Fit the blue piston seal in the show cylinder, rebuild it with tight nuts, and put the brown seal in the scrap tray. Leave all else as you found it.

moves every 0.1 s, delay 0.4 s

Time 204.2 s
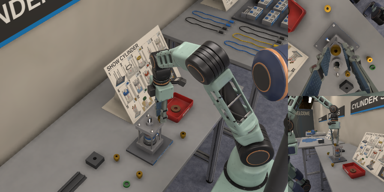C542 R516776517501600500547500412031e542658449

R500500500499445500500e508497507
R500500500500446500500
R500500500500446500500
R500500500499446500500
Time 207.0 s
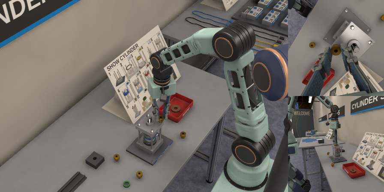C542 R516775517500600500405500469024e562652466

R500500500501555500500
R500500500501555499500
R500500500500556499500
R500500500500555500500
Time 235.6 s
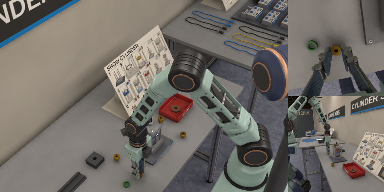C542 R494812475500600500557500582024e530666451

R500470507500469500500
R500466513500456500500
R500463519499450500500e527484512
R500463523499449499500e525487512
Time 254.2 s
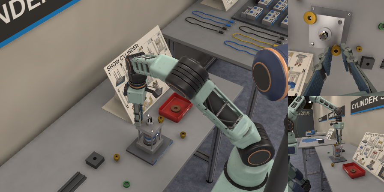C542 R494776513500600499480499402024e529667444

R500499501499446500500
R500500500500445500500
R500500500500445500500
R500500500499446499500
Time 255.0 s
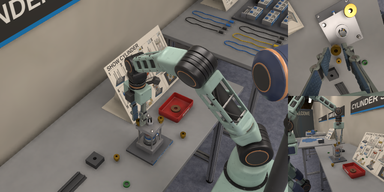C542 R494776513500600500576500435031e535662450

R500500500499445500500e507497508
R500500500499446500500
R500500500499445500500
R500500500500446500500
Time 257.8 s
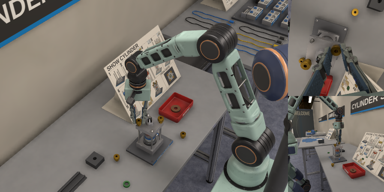C542 R494776513500600500401500516023e552657471

R500500500501556499500
R501500500501554499500
R501500500501554500500
R501500500501555500500
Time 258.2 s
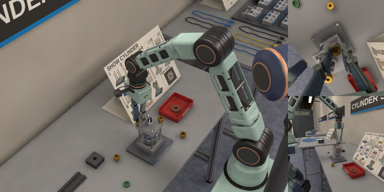C542 R494776513499600500454500589023e548657466

R501500500501555500500
R501500500501555500500
R500500499501555499500
R500500499501555499500
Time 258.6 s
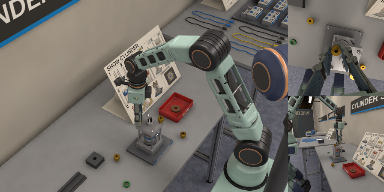C542 R494776513499600500535500594023e545658462

R500500499501554499500
R500500499501555499500
R500500499501556500500e488506485
R500500499501555500500
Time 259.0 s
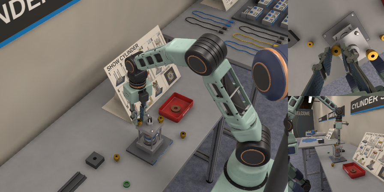C542 R494776513500600500593501538023e542659459

R500500499501554500500
R500500499501555500500
R500500499501556500500
R500500499501554500500
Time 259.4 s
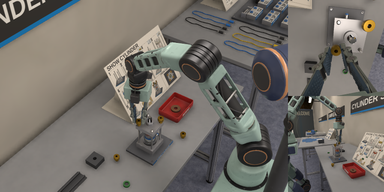C542 R494776513500600500594500466023e539660454

R499500500501555500500
R499500500501551500500
R499500500501532500500
R499499500501512500500
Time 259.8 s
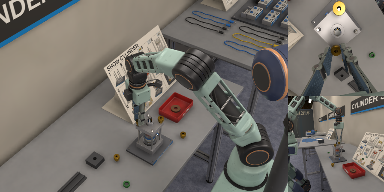C542 R494777513500600499529499404023e532664448

hold
hold
R499499500501499500510
R499499500501495500508
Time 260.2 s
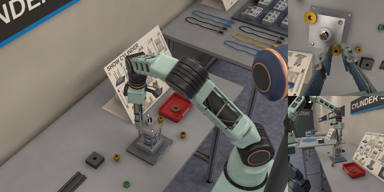C542 R494777513500600499480499402023e529667444

R500500500501476500500e504496502
R501501500500456500500
R501500501500446499500
R501500501500445499500
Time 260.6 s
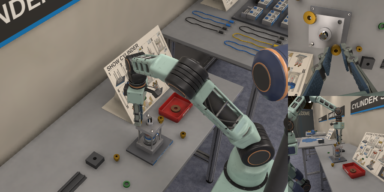C542 R494776513500600499482499402032e529667444

R500500500499445500500
R500500500499446500500
R500500500499445500500
R500500499499446500500
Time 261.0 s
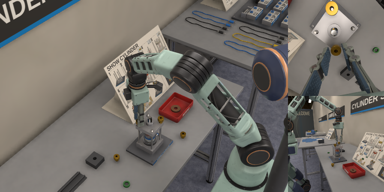C542 R494777513501600500544500410031e532664447

R500500500499446500500
R500500500499446499500e507497509
R500500500500446499500
R500500500499445500500
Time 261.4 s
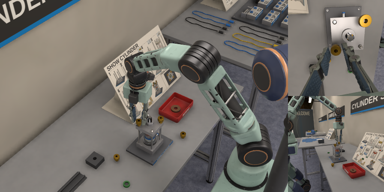C542 R494777513500600500598500482031e539660455

R500500500499445500500
R500500501499444500500
R500500500499445500500
R500499500499446500500
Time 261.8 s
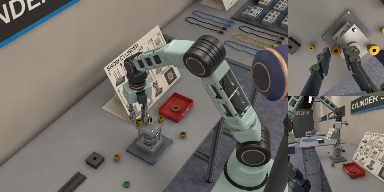C542 R494776513500600501586499551031e542659458

R500500500499446500500e505499506
R500500500499446500500
R500500500500446500500
R500500500500446500500
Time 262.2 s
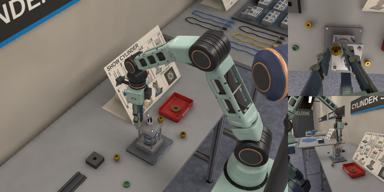C542 R494776513500600500508500600031e547658464

R500500499499445500500
R500500500499446500500
R500500501499445500500
R500500500499448500500
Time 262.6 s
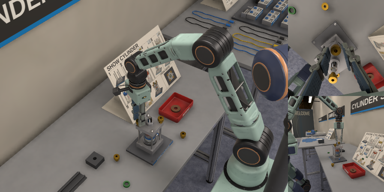C542 R494776513500600500440500580031e548657467

R500500500500468501500
R500500500500489501485
hold
R500500500500504500500
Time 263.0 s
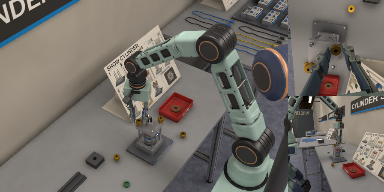C542 R494776513500600500401500511031e551657471

R500500500500524500500
R500500500500544500500
R500500500500553500500
R500500500501556499490e491501488
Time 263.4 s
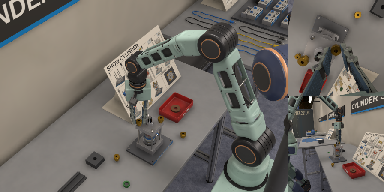C542 R494776513500600500400500494024e553657472

R500500500501555499500
R500500500501554500500
R500500500501554500500
R500500500501555500500
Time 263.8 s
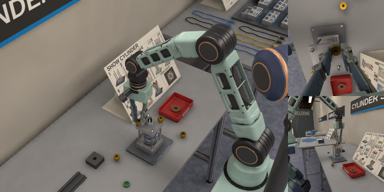C542 R494776513499600500416500555024e551657470

R500500500501555500500
R500500500501556500500
R500500500501556500500
R500500500501555500500
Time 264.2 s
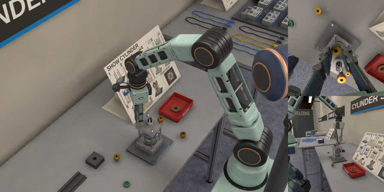C542 R494776513500600500493500600024e547658465

R500500500502555499500e489503486
R500500500502555499500
R500500500501555500500
R500500500501555500500
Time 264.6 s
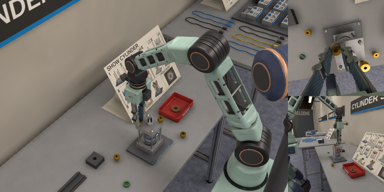C542 R494776513499600499569501572024e544658461

R500500500501554500500
R500500500501555500500
R500500500501556500500e487507485
R500500500501555500500
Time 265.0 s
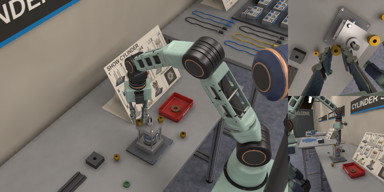C542 R494777513500600500600500498024e540660456

R500500499501555500500
R500500500501557500500
R500500500501557501500
R500500500501552501500
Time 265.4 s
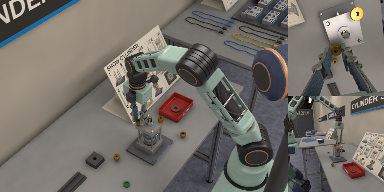C542 R494777513500600500566500425023e535663450

R500500500500531500500
R500500500500512500500
hold
hold
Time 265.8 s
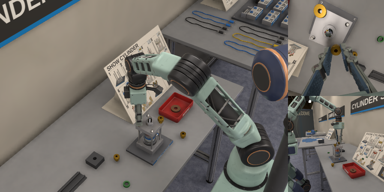C542 R494777513500600500491500400024e530666445

R500500500500501500513
R500498500
R500490500
R500481499500498500500
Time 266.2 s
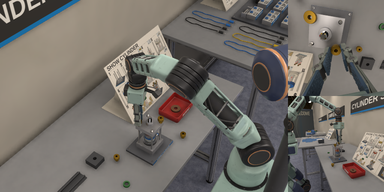C542 R494777513500600500481500402023e529667444

R497476497500487499500
R493477496500474499500
R486488491500463500500
R480502487499455500500e501499503
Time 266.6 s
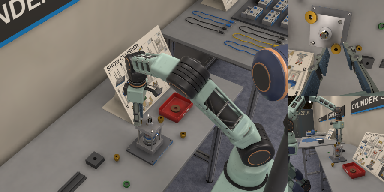C542 R494773513500600500482500402037e531665443

R479513485499451499500
R481519487499451499500
R484522489499451500500
R486525491499449500500
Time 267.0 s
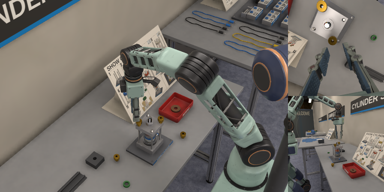C542 R489767509500600500534500406037e535662444

R488526491499449500500
R489526493499450501500
R490528493499449501500
R491528493500449500500
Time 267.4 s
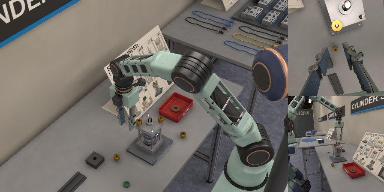C542 R482775505501600500585499447037e533664447

R491528493500449500500
R491528493499450501500e491510514
R490527494499451501500
R490527493499451500500
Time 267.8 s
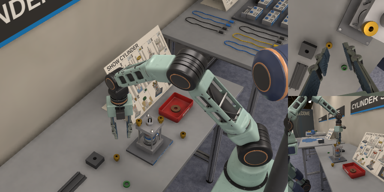C542 R476788501501600501595499530037e529667454

R492525494499451500500
R493521495499455500500
R496512497500472501500
R498503499500491501500
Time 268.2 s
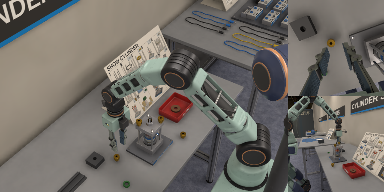C542 R473799499500600500557500582037e526671459

hold
hold
R500507500
R501514499
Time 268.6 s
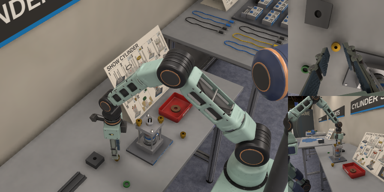C542 R470806497500600500508500600037e523675465

R501515499
R500511500500500500479
R500506500
hold
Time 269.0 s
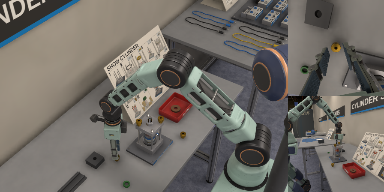C542 R470809497500600500508500600037e522677466

hold
hold
hold
hold
